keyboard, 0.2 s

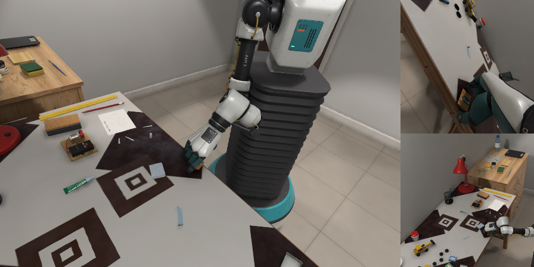R 27 533 518, -28 95 16, -51 -1 -86, 38, tips 15 10 124, 14 82 125, 6 44 75, -10 40 66, -21 39 60. Camera 547, 5 62 78, 100 -7 0

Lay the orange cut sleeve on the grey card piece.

> f1 index 0 1 0
